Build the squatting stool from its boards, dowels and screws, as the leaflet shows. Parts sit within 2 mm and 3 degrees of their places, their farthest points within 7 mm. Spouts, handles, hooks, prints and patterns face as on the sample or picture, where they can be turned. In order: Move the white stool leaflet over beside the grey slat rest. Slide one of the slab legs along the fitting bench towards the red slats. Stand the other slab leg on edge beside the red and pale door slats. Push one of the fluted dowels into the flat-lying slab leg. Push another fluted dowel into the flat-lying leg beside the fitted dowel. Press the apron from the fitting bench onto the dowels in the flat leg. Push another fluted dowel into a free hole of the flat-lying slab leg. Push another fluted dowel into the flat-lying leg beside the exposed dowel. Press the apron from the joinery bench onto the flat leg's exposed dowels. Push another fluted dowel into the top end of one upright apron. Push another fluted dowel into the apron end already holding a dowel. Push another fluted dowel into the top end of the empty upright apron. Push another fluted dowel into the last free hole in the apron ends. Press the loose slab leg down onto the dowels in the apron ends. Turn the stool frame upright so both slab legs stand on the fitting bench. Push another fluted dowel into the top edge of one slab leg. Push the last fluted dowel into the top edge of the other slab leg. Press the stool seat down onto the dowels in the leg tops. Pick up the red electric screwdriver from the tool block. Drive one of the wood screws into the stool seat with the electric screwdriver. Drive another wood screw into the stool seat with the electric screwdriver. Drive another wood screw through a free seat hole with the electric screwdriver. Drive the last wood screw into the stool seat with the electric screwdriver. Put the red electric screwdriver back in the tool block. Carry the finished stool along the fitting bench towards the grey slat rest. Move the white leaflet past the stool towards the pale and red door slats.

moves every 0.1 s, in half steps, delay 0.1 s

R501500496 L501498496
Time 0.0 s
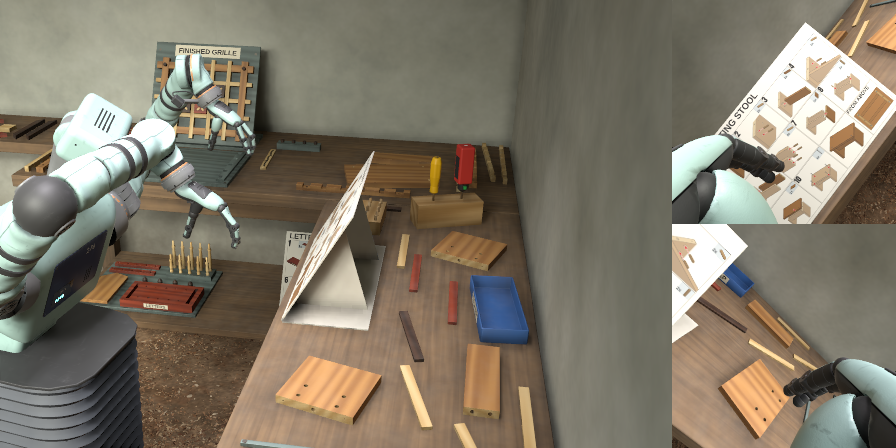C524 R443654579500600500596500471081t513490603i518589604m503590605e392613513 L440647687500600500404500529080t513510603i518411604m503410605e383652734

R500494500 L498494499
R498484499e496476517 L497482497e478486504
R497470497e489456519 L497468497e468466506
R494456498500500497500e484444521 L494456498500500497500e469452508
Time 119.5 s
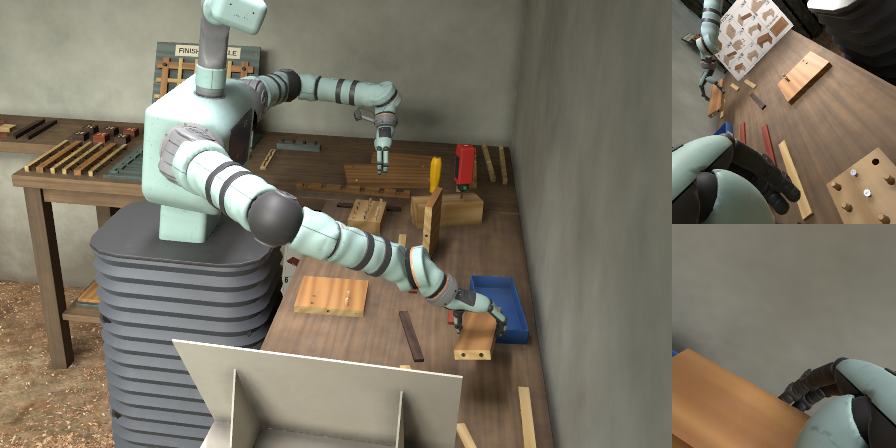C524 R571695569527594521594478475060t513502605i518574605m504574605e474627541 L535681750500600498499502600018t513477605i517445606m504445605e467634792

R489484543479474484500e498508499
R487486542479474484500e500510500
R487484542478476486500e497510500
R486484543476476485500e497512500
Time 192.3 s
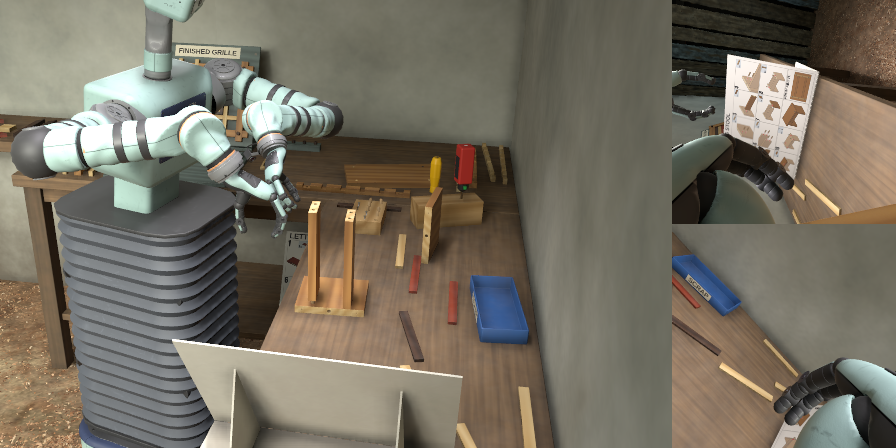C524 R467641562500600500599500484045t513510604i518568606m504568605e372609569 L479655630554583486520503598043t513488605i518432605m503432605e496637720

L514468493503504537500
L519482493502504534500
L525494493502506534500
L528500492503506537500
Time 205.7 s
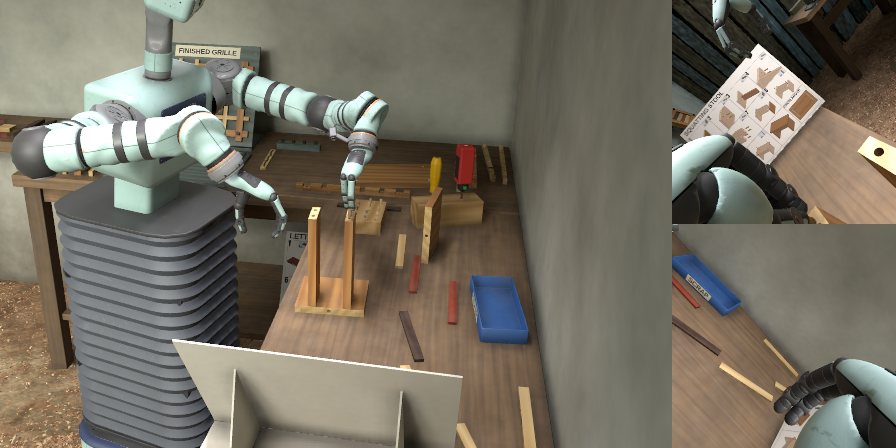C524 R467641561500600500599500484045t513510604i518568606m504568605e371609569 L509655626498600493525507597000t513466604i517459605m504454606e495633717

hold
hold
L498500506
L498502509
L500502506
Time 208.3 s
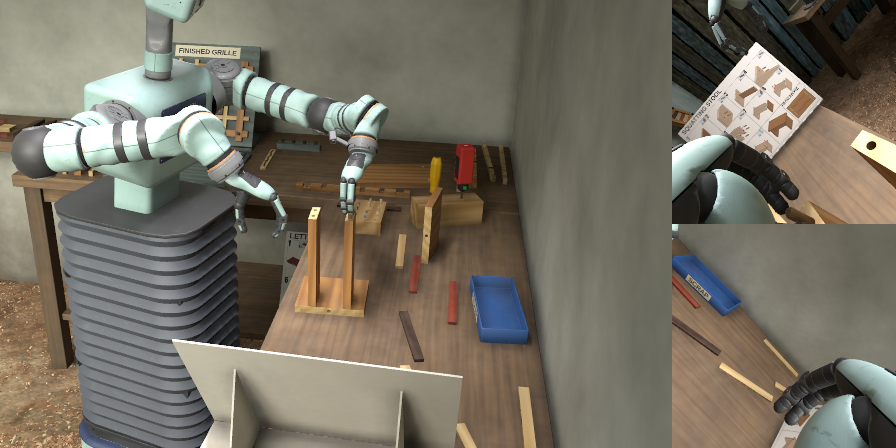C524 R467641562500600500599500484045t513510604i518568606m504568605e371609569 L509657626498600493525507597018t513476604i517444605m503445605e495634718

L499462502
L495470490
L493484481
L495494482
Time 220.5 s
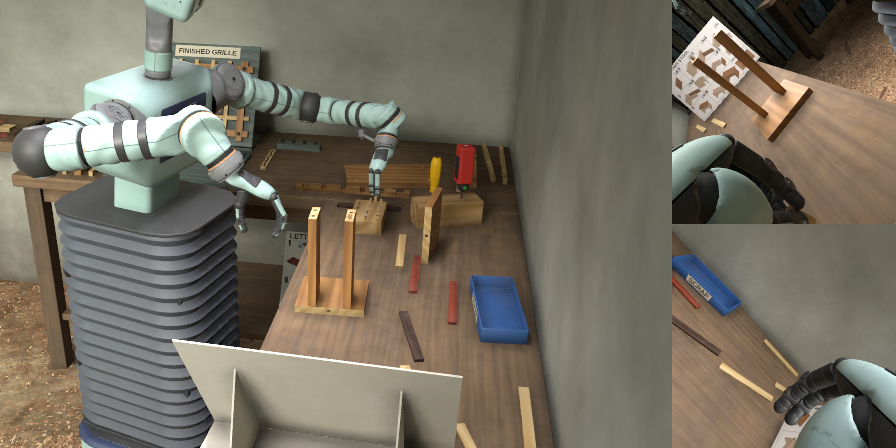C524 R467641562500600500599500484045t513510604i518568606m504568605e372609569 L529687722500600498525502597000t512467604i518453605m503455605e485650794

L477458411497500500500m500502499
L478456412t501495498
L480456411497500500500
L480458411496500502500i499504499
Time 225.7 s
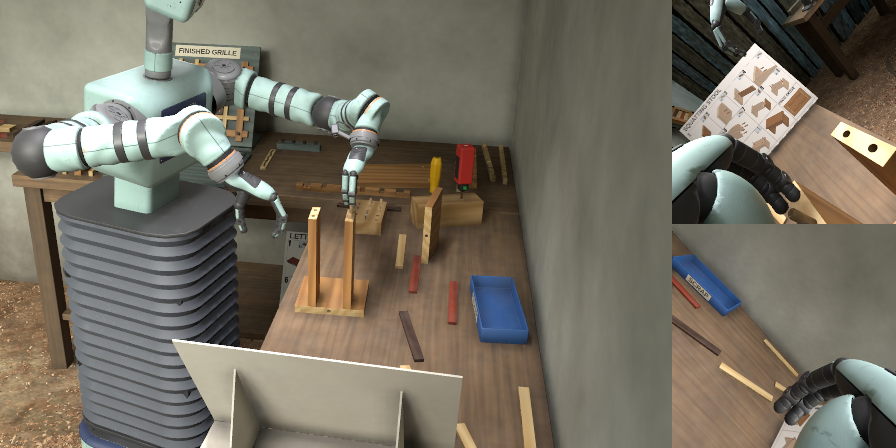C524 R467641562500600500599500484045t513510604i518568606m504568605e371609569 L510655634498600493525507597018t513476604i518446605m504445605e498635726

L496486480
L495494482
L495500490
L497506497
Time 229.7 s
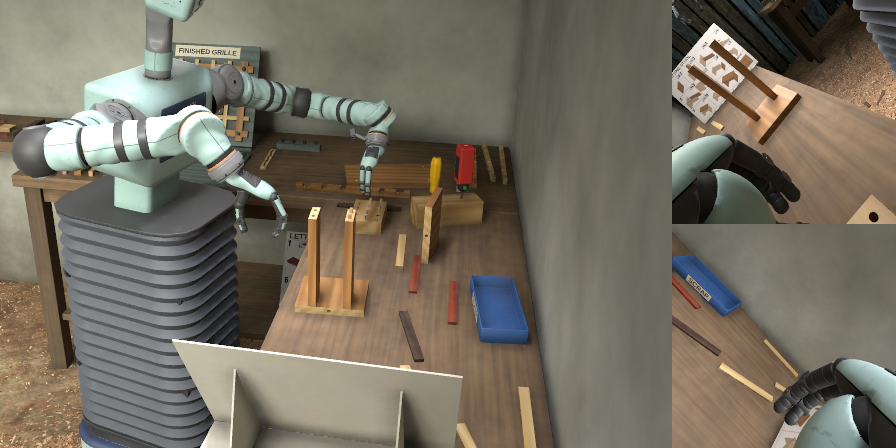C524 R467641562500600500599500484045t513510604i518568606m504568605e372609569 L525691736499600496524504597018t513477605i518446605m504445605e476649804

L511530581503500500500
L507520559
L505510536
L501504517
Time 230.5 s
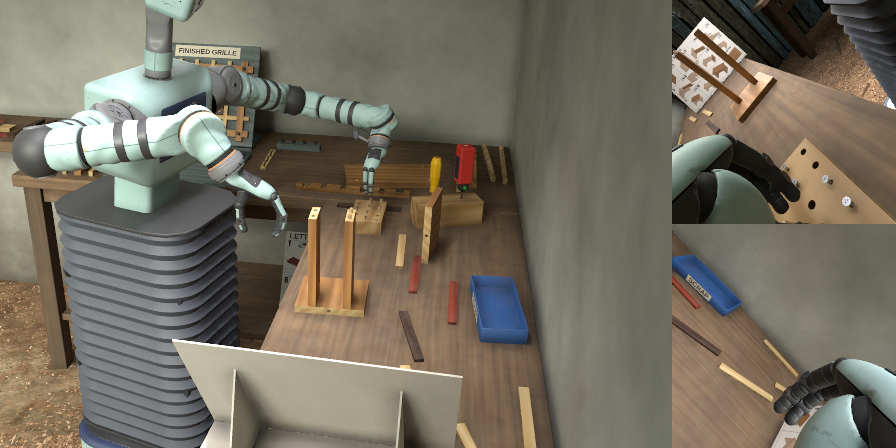C524 R467641562500600500599500484045t513510604i518568606m504568605e372609569 L528698756500600498524502597018t513477605i518446605m504445605e471649809

hold
L497496497
hold
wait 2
L498508499
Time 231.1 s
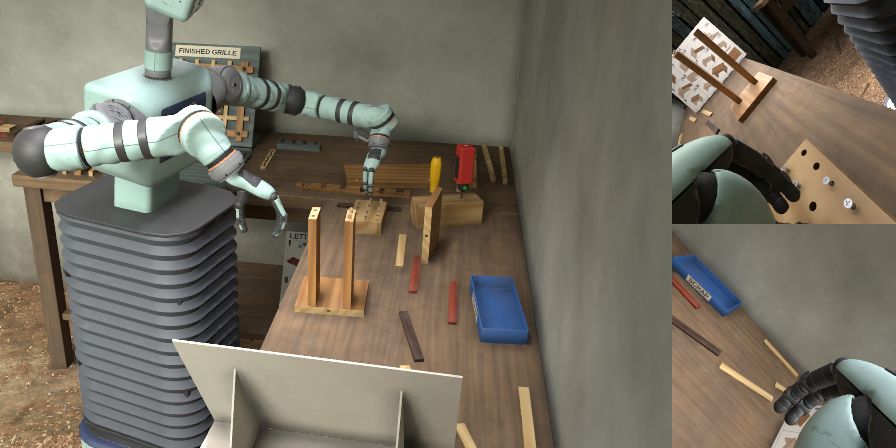C524 R467641562500600500599500484045t513510604i518568606m504568605e372609569 L528698756500600498524502597018t513477605i518446605m504445605e471649809

L498518499
L500530500502502501500
L500538503
L499532502501500498500
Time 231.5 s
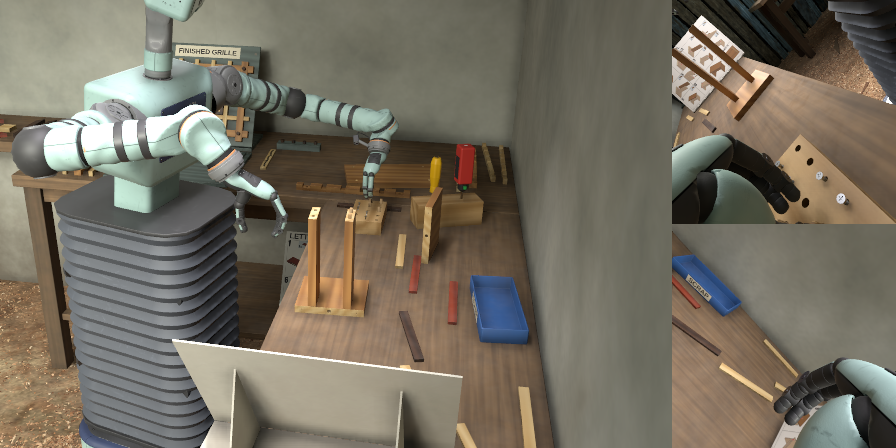C524 R467641562500600500599500484045t513510604i518568606m504568605e372609569 L528703756499600498525502597018t513477605i518446605m504445605e471652807

L497520500
L497508500
hold
hold
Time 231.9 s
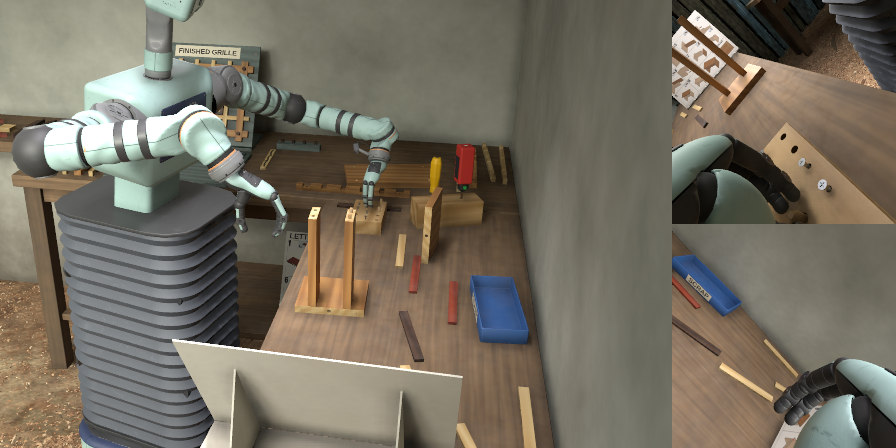C524 R467641562500600500599500484045t513510604i518568606m504568605e372609569 L528708756500600499525502597018t513477605i518446605m504445605e471655806

Lt499496499i500502500m500502500
Lt499494499i500504500m500504500
Li500504500
Lt500496500i500504500m500504500
Lt500497500i500504500m500504500
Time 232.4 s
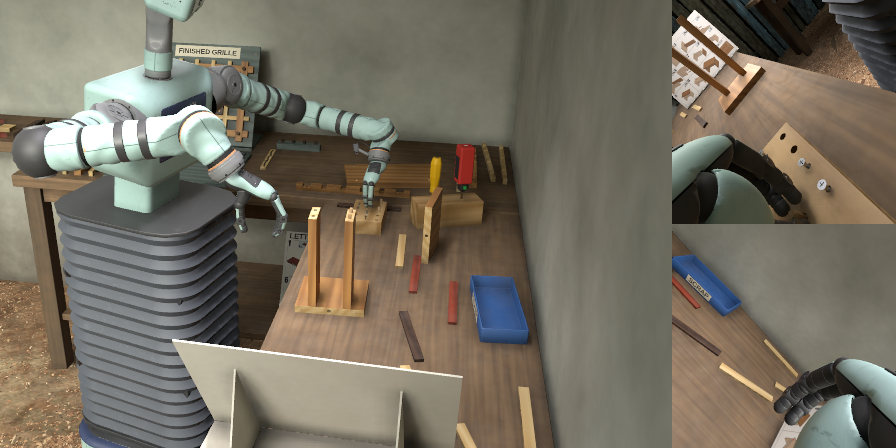C524 R467641562500600500599500484045t513510604i518568606m504568605e372609569 L528708756500600499525501597011t512472604i518449605m504448605e471655806

Lt500497500i500504500m500504500
Lt500496500i500505500m500504500
Li500505500m500504500
Lt500501500i500505500m500504500
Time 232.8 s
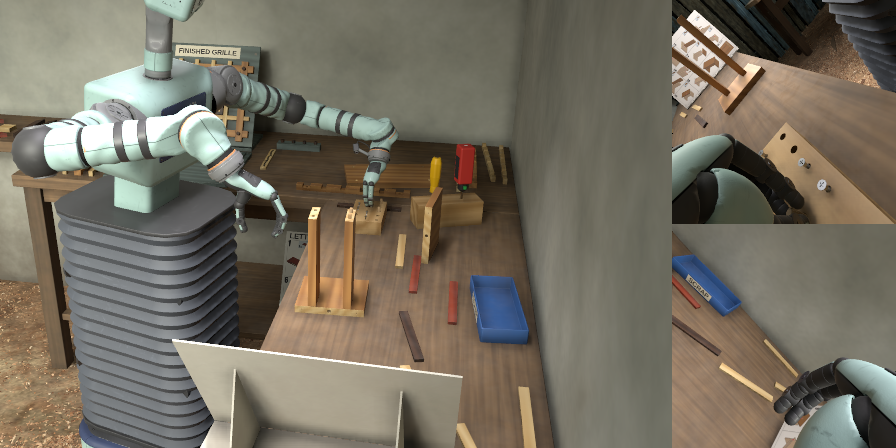C524 R467641562500600500599500484045t513510604i518568606m504568605e372609569 L528708756500600499525501597003t513469604i518453605m504453605e471655806

Lt500497499i500502499m500500499
Lt501493498i500502498m500500499
hold
Lm500502499
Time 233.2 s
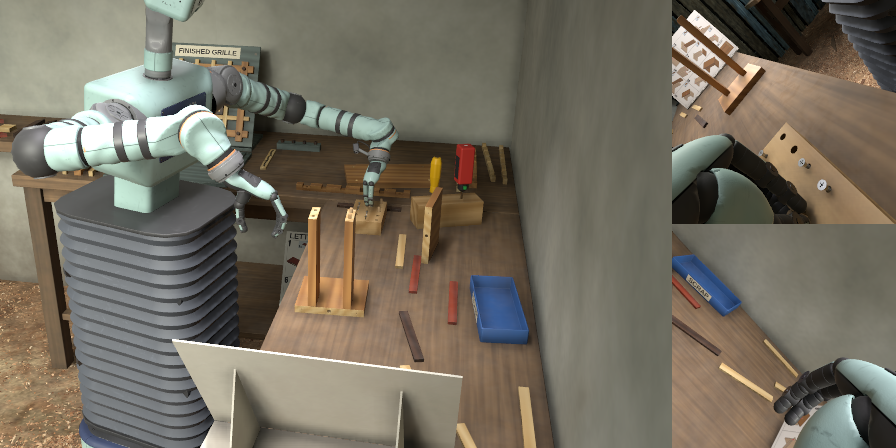C524 R467641562500600500599500484045t513510604i518568606m504568605e372609569 L528708756500600499525501597001t513468604i518456605m504454605e471655806

Lt500496499i500501500
Lt500497499
hold
Li499502499
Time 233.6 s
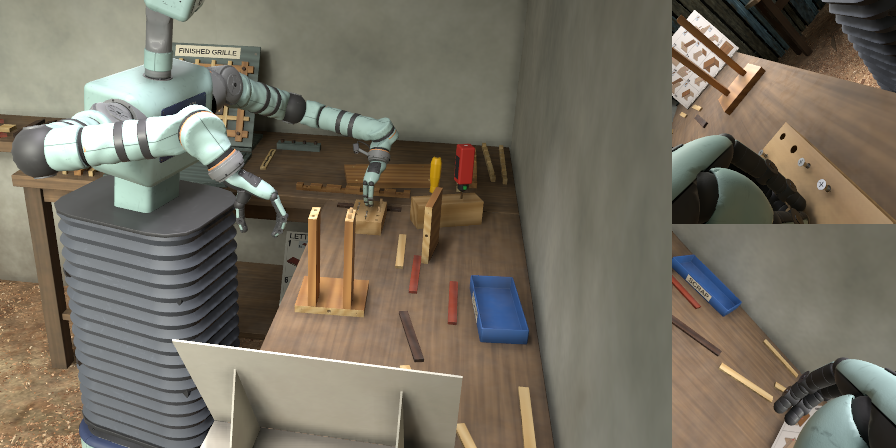C524 R467641562500600500599500484045t513510604i518568606m504568605e372609569 L528708756500600499525501597000t513467604i518455605m504453605e471655806

hold
hold
L499488502
L499480502
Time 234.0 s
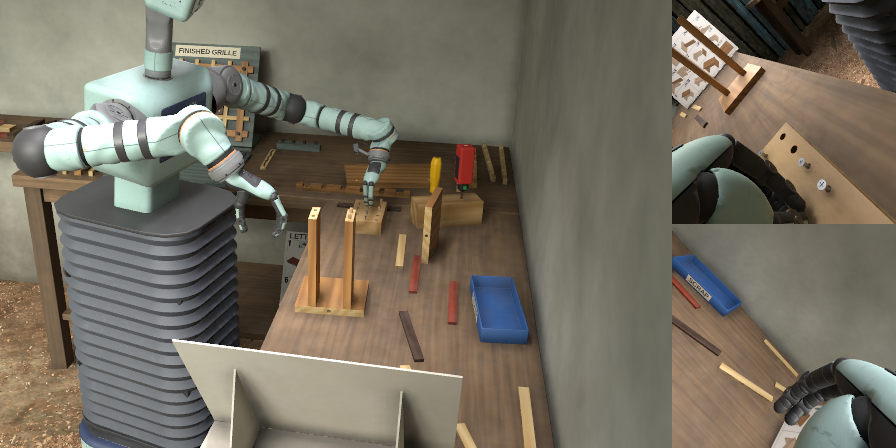C524 R467641562500600500599500484045t513510604i518568606m504568605e372609569 L528708756500600499525501597000t513467604i517456605m504453605e471655806

L500476500
L500470500
L498454499
L495440490
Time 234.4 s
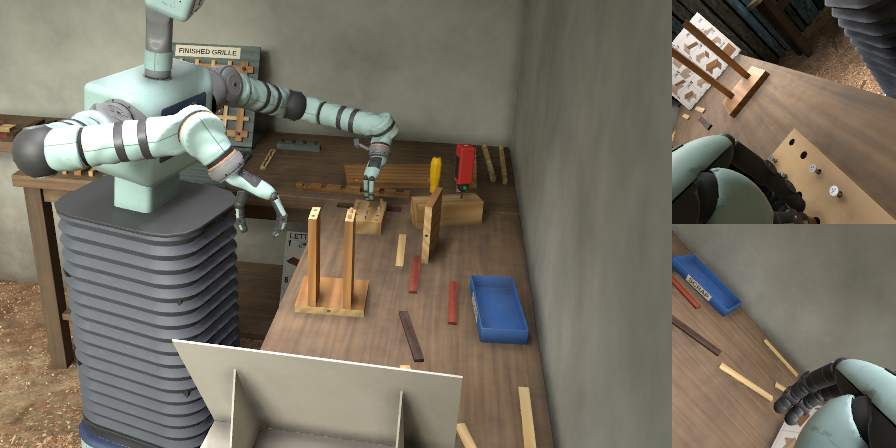C524 R467641562500600500599500484045t513510604i518568606m504568605e372609569 L528704756500600499525501597000t513467604i517456605m504453605e471652807

L484440460497500500500
L474446427
L470454410
L469460404499500502500t499495498m500503499
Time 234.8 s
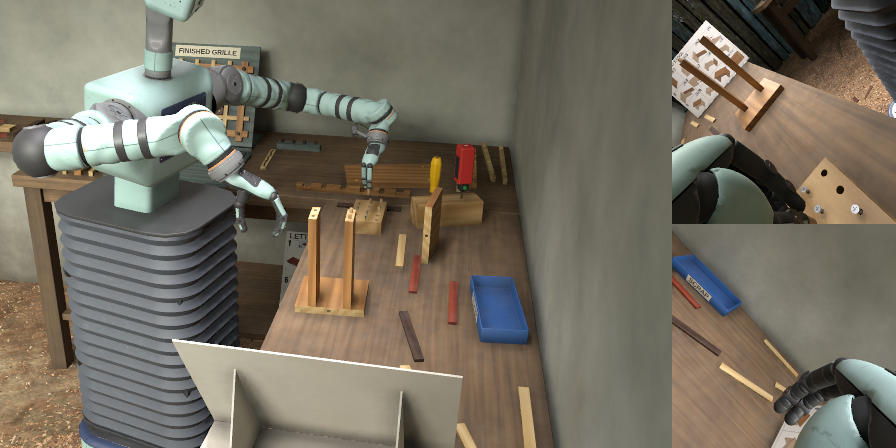C524 R467641562500600500599500484045t513510604i518568606m504568605e372609569 L525691747500600498525502597000t513467604i517456605m504453605e473647808

L469462404i500502500
L468462403497500500500t500494498
L468462403e535514456
L468462403496500502500t500495499m500504499
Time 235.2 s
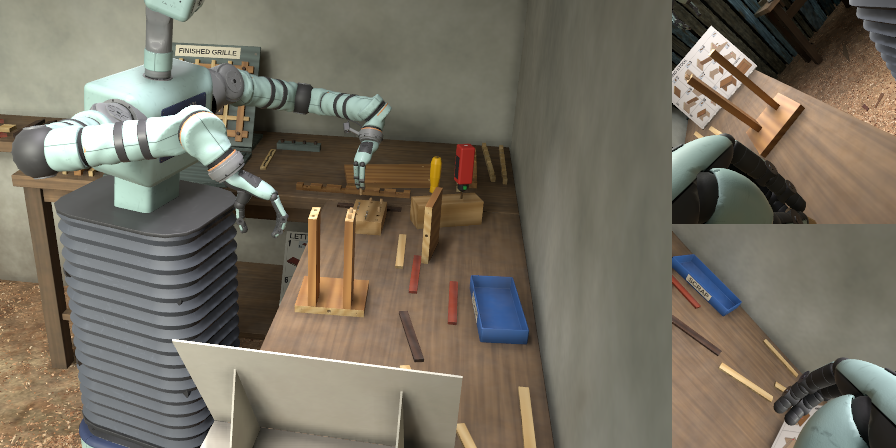C524 R467641562500600500599500484045t513510604i518568606m504568605e372609569 L519683725499600498525502597000t512467604i517456605m503453605e479646802

L468460403
L468460403497500500500
L469462404
L468462406497500500500
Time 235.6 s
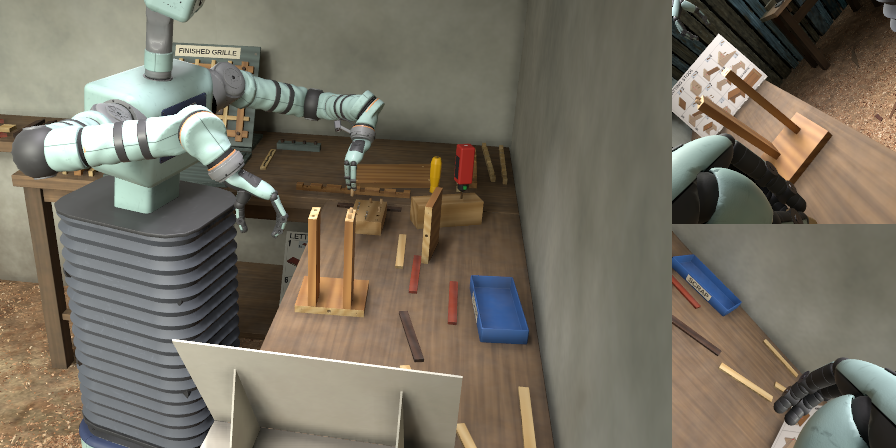C524 R467641562500600500599500484045t513510604i518568606m504568605e372609569 L512675704499600497525504597000t513467604i517456605m503454606e488647790

L468460406
L468462406497500500500
L468462406
L469460404496500499500e522494408
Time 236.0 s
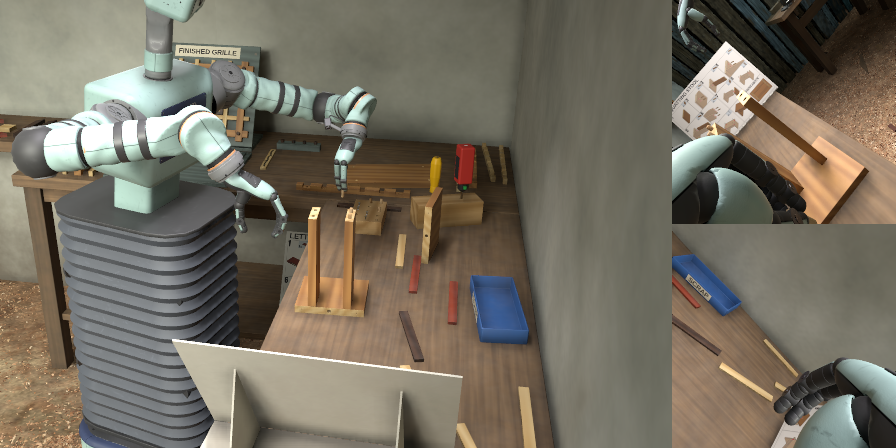C524 R467641562500600500599500484045t513510604i518568606m504568605e372609569 L506667682498600496525504597000t513467604i517456605m503454606e497645773

L469462404
L468462406497500500500
L470460407496500502500
L470462407
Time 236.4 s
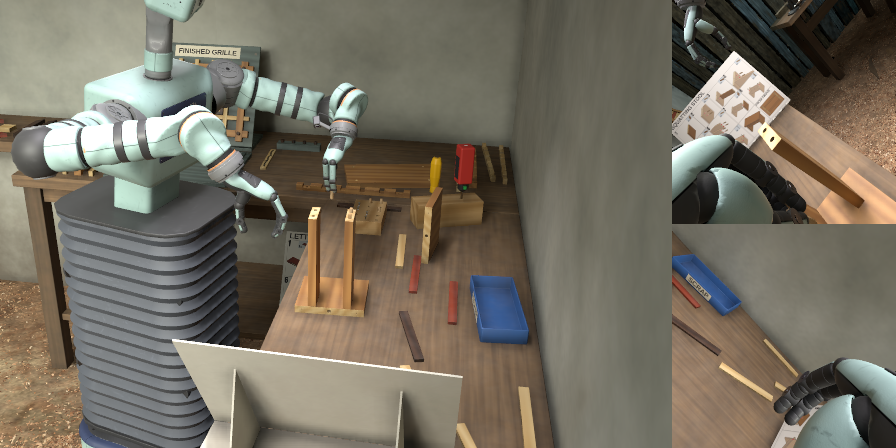C524 R467641562500600500599500484045t513510604i518568606m504568605e372609569 L499659660498600495525505597000t513467604i517456605m503454606e501641752

L470462407
L471464408
L473480418496500499500
L477498432
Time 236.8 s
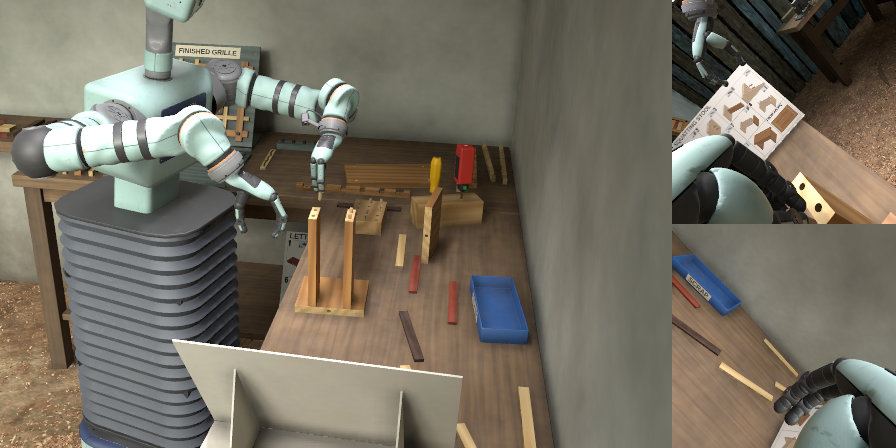C524 R467641561500600500599500484045t513510604i518568606m504568605e372609569 L492651639498600494525506597000t513467604i517456605m503454606e500634732

L488514463
L498522490
L500516503
hold
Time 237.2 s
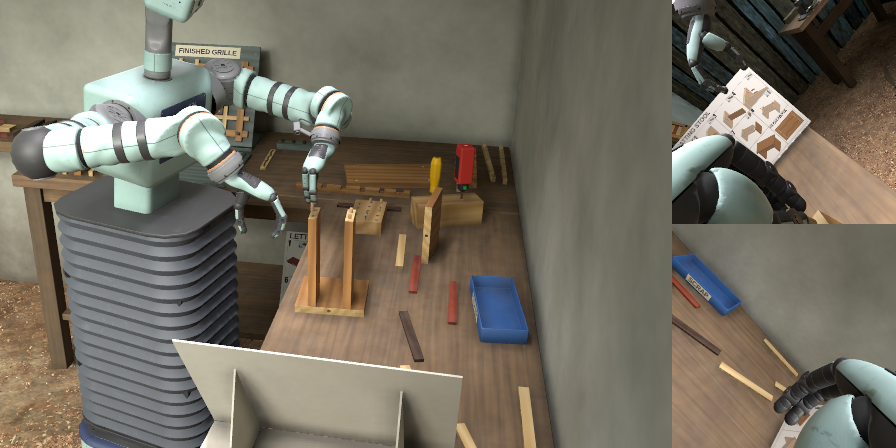C524 R467641561500600500599500484045t513510604i518568606m504568605e372609569 L489654628498600493525507597000t513467604i517456605m503454606e497635723

Lt499495498m501504498
hold
hold
hold
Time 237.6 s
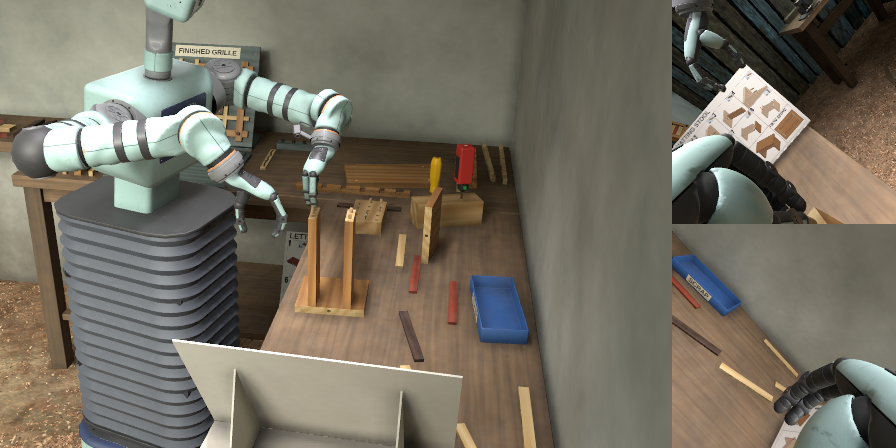C524 R467641562500600500599500484045t513510604i518568606m504568605e371609569 L489655628498600492525508597000t513467604i517456605m503454605e497636723

L500496506
L502496507
hold
hold
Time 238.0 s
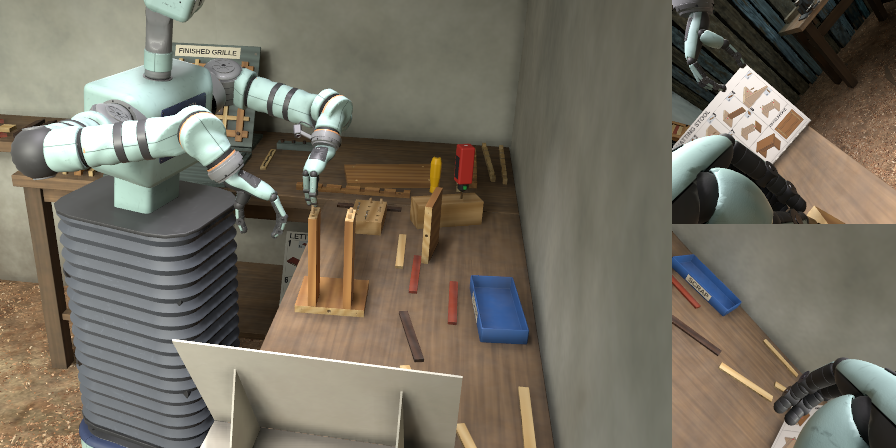C524 R467641562500600500599500484045t513510604i518568606m504568605e372609569 L490655629498600492525508597000t512467604i517456605m504454605e497636724

hold
L497500503
L497504503
L499504502
L500502500
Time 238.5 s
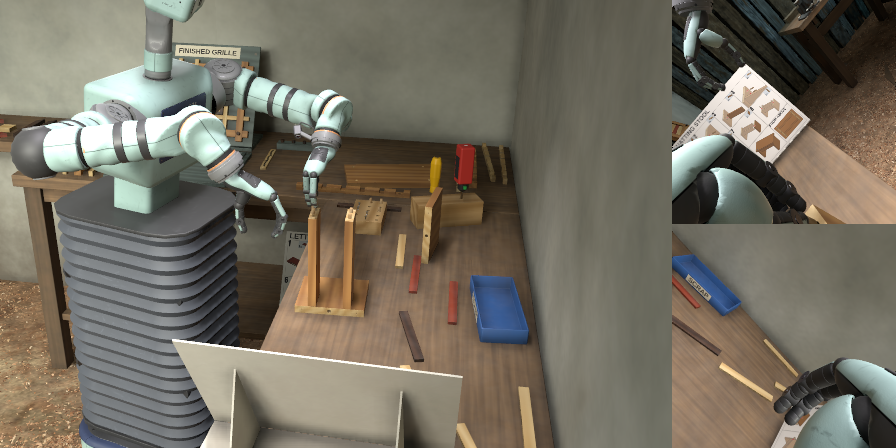C524 R467641562500600500599500484045t513510604i518568606m504568605e372609569 L489656629498600492525508597000t512467604i517456605m504454605e497636724

L499502502
hold
hold
L500498503
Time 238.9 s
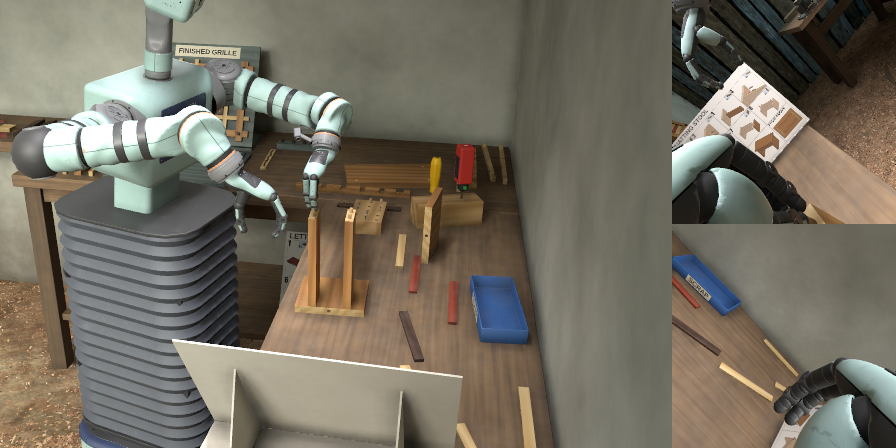C524 R467641562500600500599500484045t513510604i518568606m504568605e372609569 L489657629498600492525508597000t512467604i517456605m504454605e497637723

hold
L497498503
hold
L499498504
L499500504t499496499
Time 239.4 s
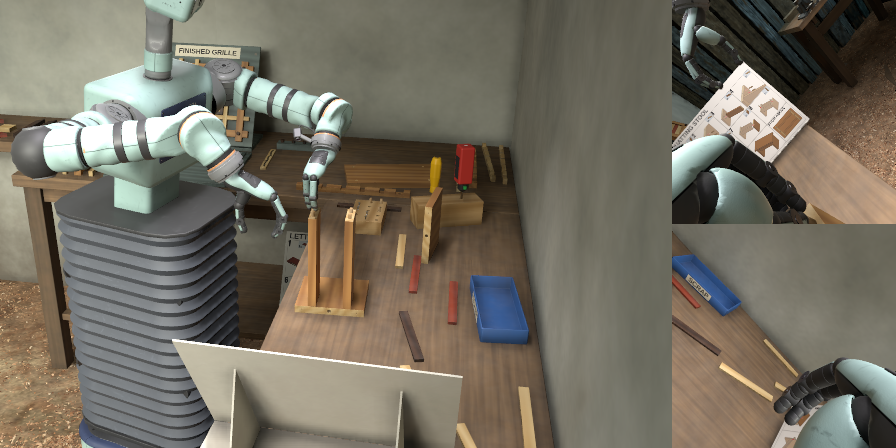C524 R467641562500600500599500484045t513510604i518568606m504568605e372609569 L489657628498600492525508597000t512467604i517456605m504454605e497637723

Lt500499500i500501500m500501500
Lt500501500i500499500m500499500
Li500498500m500498500
Lt500501500i500497500m500498500
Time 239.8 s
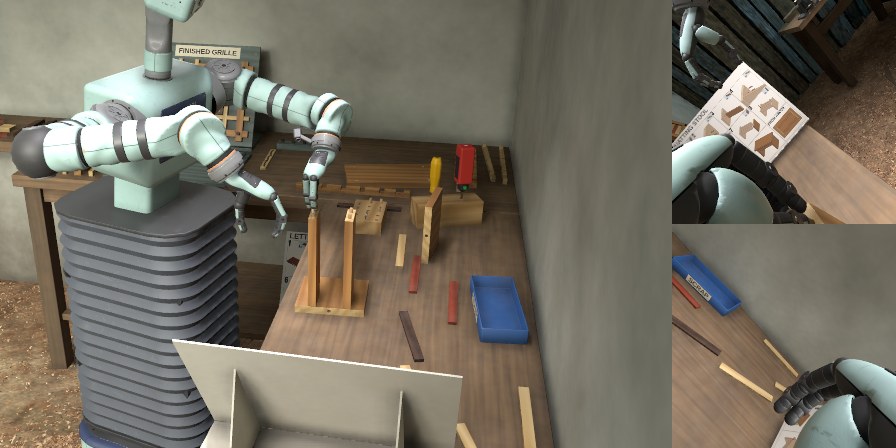C524 R467641562500600500599500484045t513510604i518568606m504568605e372609569 L489657629498600492525508597001t513468605i518456605m504453606e497637724

Lt500502500i500496500m500497500
Lt500506500i500492500m500494500
Lt500508500i500492500m500494500
Lt500505500
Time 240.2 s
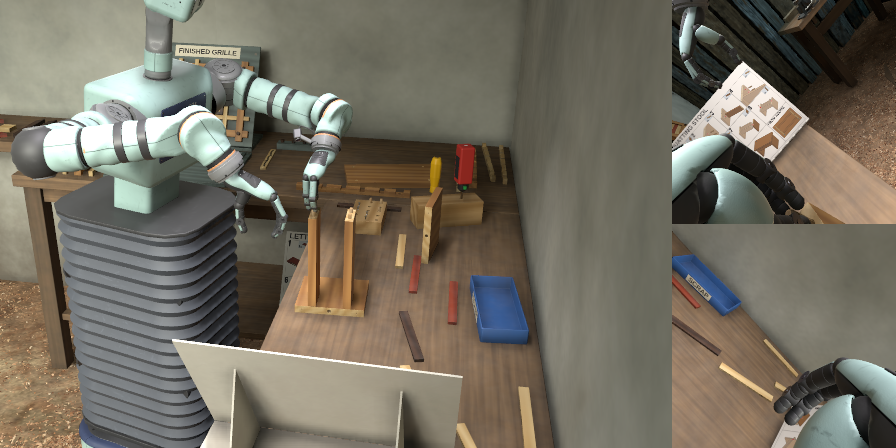C524 R467641562500600500599500484045t513510604i518568606m504568605e372609569 L489657629498600492525508597007t512471605i518452605m504450605e497637724

hold
hold
hold
L499492502
L499476502
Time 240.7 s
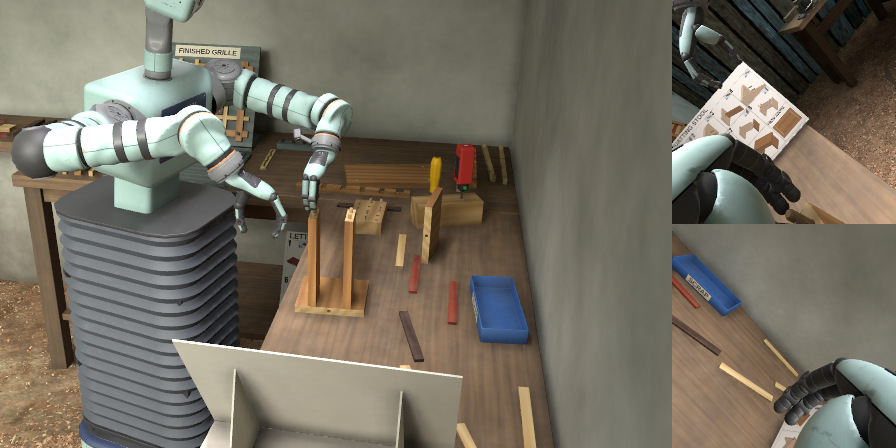C524 R467641562500600500599500484045t513510604i518568606m504568605e372609569 L489657629498600492525508597017t513476605i518446605m504446605e497637724

L499464502
L497470492
L495484482
L496494483
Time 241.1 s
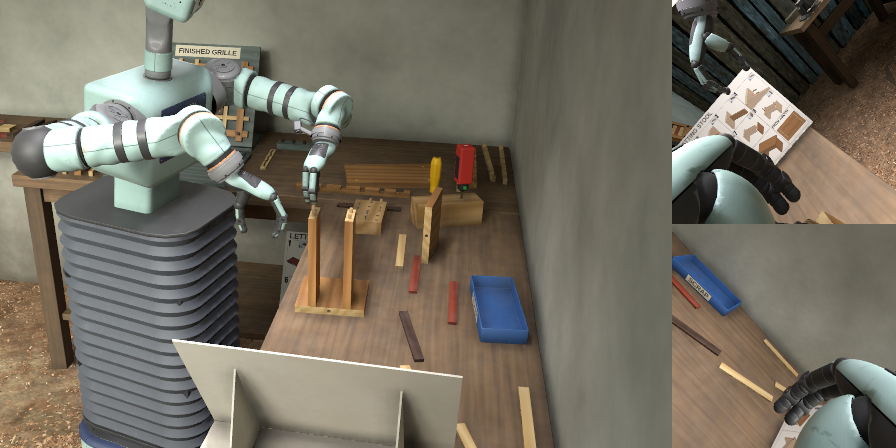C524 R467641562500600500599500484045t513510604i518568606m504568605e372609569 L489652627498600492525508597017t513476605i518446605m504446605e497634722

L498500490
L498506499
L497514503
L498524506
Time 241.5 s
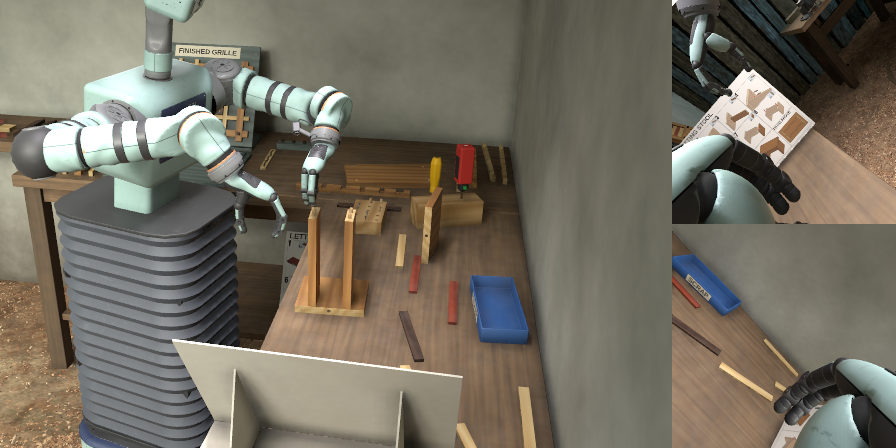C524 R467641561500600500599500484045t513510604i518568606m504568605e372609569 L489653624498600492525508597017t513476605i518446605m504446605e496633719

L499534507
L500538506
L500536506
L500528503t501504501
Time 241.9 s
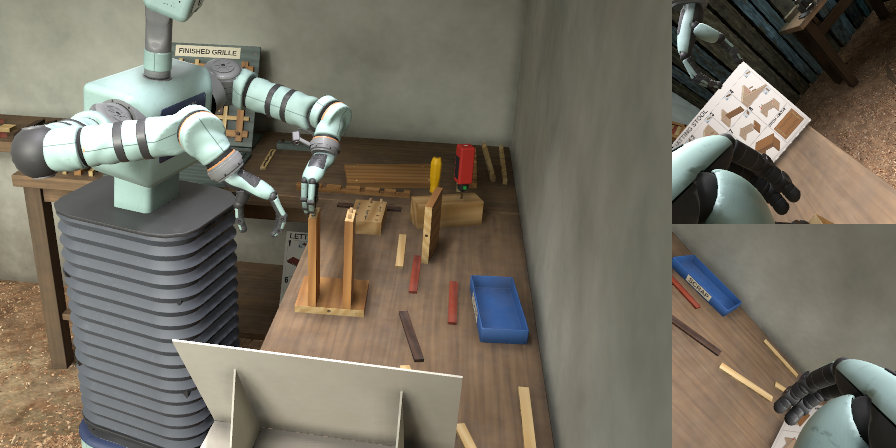C524 R467641562500600500599500484045t513510604i518568606m504568605e372609569 L489658625498600492525508597014t512473604i518446605m504446605e496637720

Lt502507502
L501526498t504511503
Lt504513504
Lt504516505
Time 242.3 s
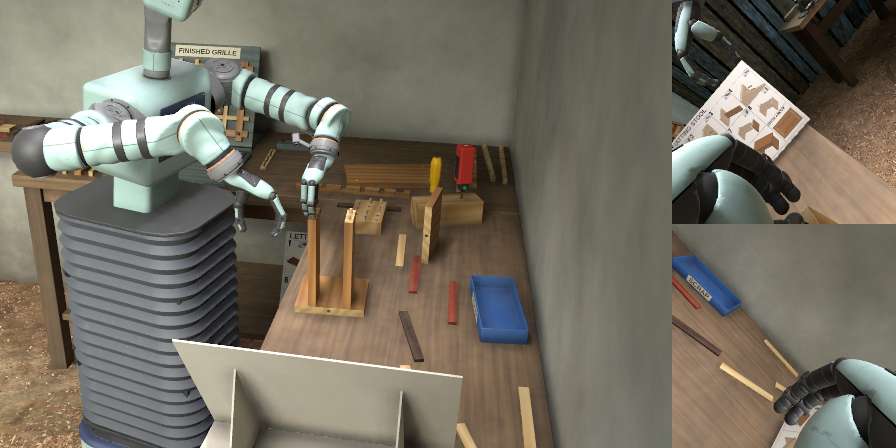C524 R467641562500600500599500484045t513510604i518568606m504568605e372609569 L489659626498600492525508597008t511466601i518446605m504446605e496638720

Lt505519506
L500520500t505521506
L500510500t506522506
L500496500t505520504
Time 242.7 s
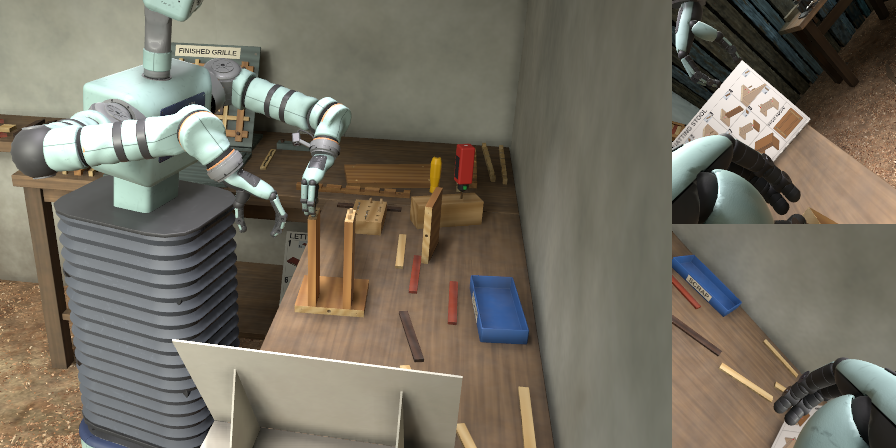C524 R467641562500600500599500484045t513510604i518568606m504568605e372609569 L489658626498600492525508597012t512471603i518446605m504446605e496637720

L502468504t504515503e501488498
L504438520t499497499
L514468554t497489498
L526508583500498500500t497489498
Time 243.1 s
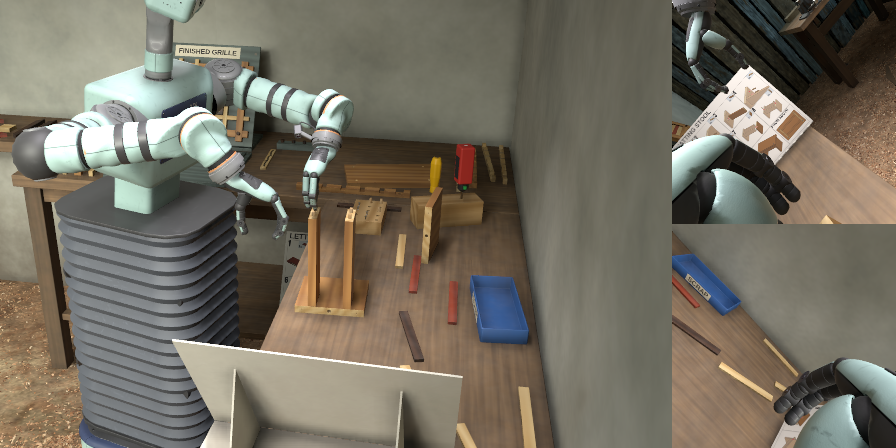C524 R468641561500600500599500484045t513510604i518568606m504568605e372609569 L490653626498600493525508597029t516488607i518446605m504446605e497634721

L532528594
L535534594502500501500t499497499
L535536591
L532536591503500500500
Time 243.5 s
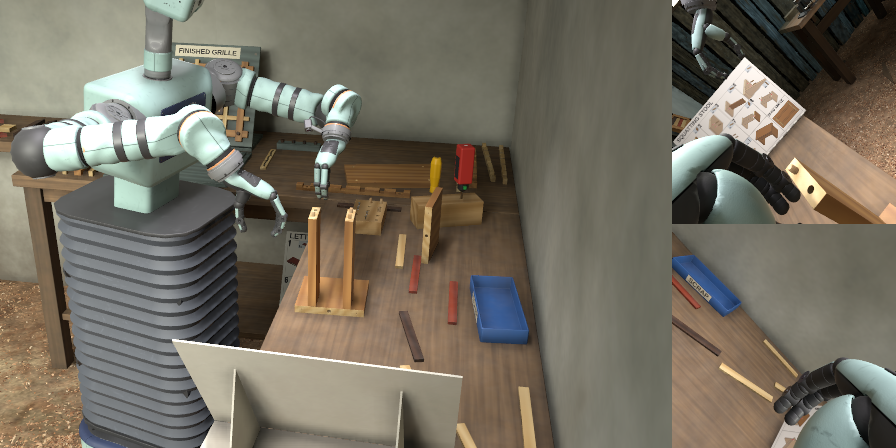C524 R467641562500600500599500484045t513510604i518568606m504568605e372609569 L496657645498600492524508597019t513477605i518446605m504446605e501640739

L530534593
L532534594503502500500e490526579
L532534594e485524575
L533534593503500500500e482520575
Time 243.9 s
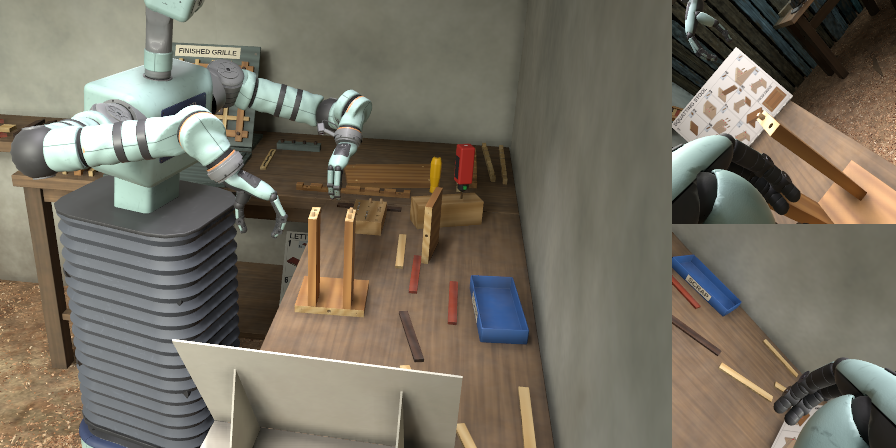C524 R467641562500600500599500484045t513510604i518568606m504568605e371609569 L504665665499600493524507597018t513476604i518446605m504446605e500646758

L533536593
L532536591504500501500
L532534591
L532532591
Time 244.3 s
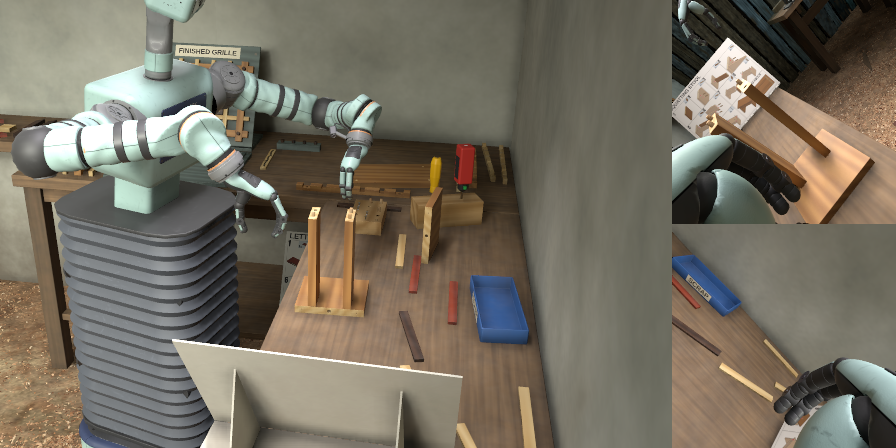C524 R467641562500600500599500484045t513510604i518568606m504568605e372609569 L511673685499600495524505597018t513476604i518446605m504446605e495649776

L530534590
L533534590503500500500
L533534590
L530534590
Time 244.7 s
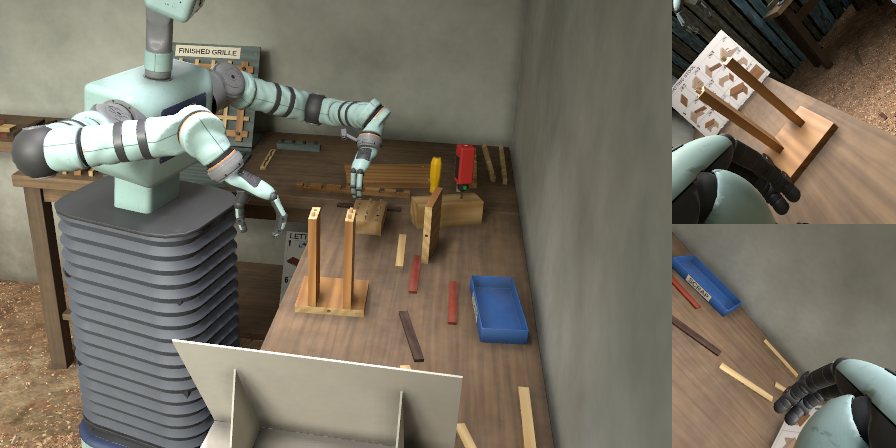C524 R467641562500600500599500484045t513510604i518568606m504568605e372609569 L518681706499600496524505597018t513476604i518446605m504446605e488650789

L530534590
L532532589503500500500e474506527
L532532589504500498500
L530532587
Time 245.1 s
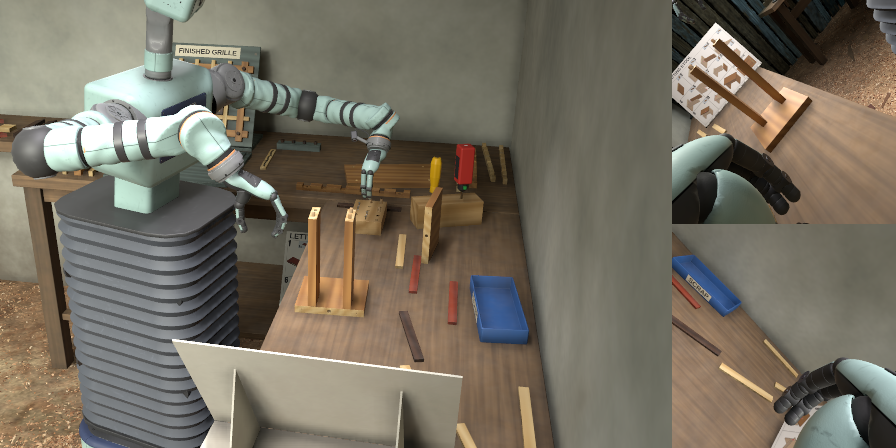C524 R467641562500600500599500484045t513510604i518568606m504568605e372609569 L526689726498600496524504597018t513476604i518446605m504446605e481650798

L527532582
L523526571
L516516549
L509510529
